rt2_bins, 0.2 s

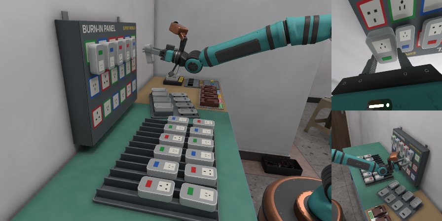R 742 -576 322, 86 -48 18, 49 87 2, 53. Camera 927 427 437, -24 -89 -39, -97 25 4

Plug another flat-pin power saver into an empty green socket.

0 136 115 138 119 113 137 147
